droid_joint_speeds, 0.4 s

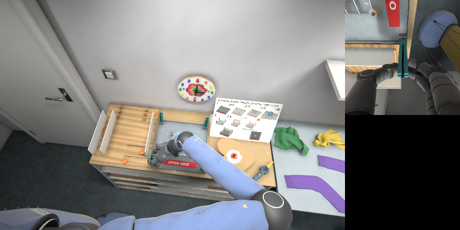R joints 93 77 -120 122 -43 11 -45, 533 -331 160, 1 55 -83, -100 6 3, 17, tips 0 -20 176, 15 20 178, -15 21 178. Torso joints 853. Base. Camera 131 -499 1312, 52 6 -85, 11 -99 0

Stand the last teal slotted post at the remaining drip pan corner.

[-0.02, -0.01, -0.01, -0.01, 0.02, -0.01, -0.01, 0.98, 0.000, 0.000, 0.000, 0.000, 0.000, 0.000, 0.000, 0.000, 0.000, 0.000, 0.000, 0.000, 0.000]
